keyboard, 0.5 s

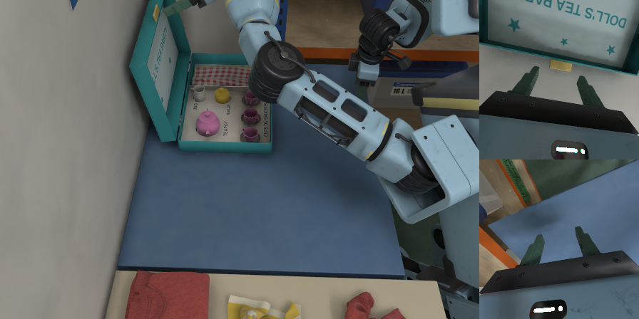R 321 844 997, -2 99 11, -18 11 -98, 61. L -165 621 1062, -88 48 3, -4 -2 -100, 75. Base. Camera 948, 0 75 66, 100 0 0

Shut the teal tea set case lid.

L> a17 s15 q2 B -12 0 -1.9
